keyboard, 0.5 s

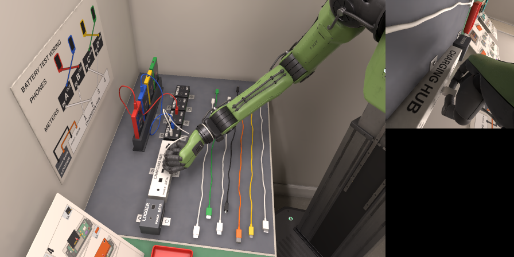R -94 773 604, -93 33 13, -10 10 -99, 4, tips 17 33 106, 19 59 108, 6 45 62, -10 43 56. Base. Camera 824, 0 73 69, 100 0 0

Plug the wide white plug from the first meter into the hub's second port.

> z6 thumb -4 -23 12 index -4 22 12
